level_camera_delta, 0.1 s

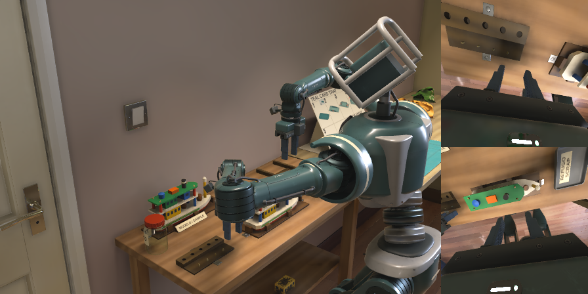R 220 577 1422, 0 100 1, 67 0 74, 44. L 22 746 1207, -1 100 0, 68 1 73, 41. Base. Camera 817, -1 36 93, 100 2 0

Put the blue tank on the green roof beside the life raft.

done
